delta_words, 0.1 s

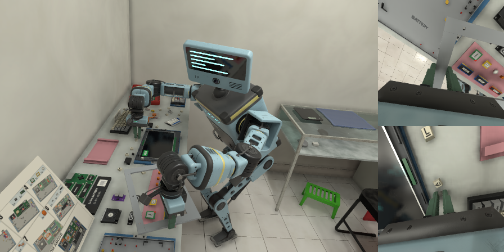R -229 729 1175, 0 100 0, -100 0 3, 10. L -6 629 526, 1 100 0, -36 1 93, 26. Base. Camera 742, 4 48 88, 100 -9 0

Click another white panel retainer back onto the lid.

R up 5 close 10 L right 0 tipaway 0 close 26 B500500500
